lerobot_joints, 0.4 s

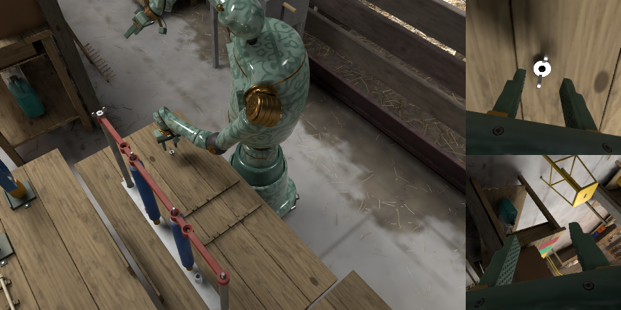R joints 125 62 -96 126 96 -95 129, 521 -271 531, 73 -5 -68, 41 83 39, 60. L joints 33 -11 -42 65 46 -112 6, 435 -31 59, 0 0 -100, 96 28 0, 42. Torso joints 328. Base. Camera 288 1061 1443, -8 -58 -81, -99 14 1
{"right_j1.pos": 125.0, "right_j2.pos": 62.2, "right_j3.pos": -96.2, "right_j4.pos": 125.6, "right_j5.pos": 95.6, "right_j6.pos": -94.6, "right_j7.pos": 129.3, "right_grip.pos": 55, "left_j1.pos": 33.4, "left_j2.pos": -11.5, "left_j3.pos": -41.8, "left_j4.pos": 65.1, "left_j5.pos": 45.8, "left_j6.pos": -112.4, "left_j7.pos": 5.8, "left_grip.pos": 38, "t1.pos": 328.4, "forward.pos": 0.0, "left.pos": 0.0, "turn_left.pos": 0.0}

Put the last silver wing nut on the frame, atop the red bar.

{"right_j1.pos": 125.0, "right_j2.pos": 62.2, "right_j3.pos": -96.2, "right_j4.pos": 125.6, "right_j5.pos": 95.6, "right_j6.pos": -94.6, "right_j7.pos": 129.3, "right_grip.pos": 55, "left_j1.pos": 33.7, "left_j2.pos": -11.4, "left_j3.pos": -42.6, "left_j4.pos": 62.6, "left_j5.pos": 44.6, "left_j6.pos": -109.0, "left_j7.pos": 4.9, "left_grip.pos": 38, "t1.pos": 328.4, "forward.pos": 0.0, "left.pos": -0.1, "turn_left.pos": 0.0}
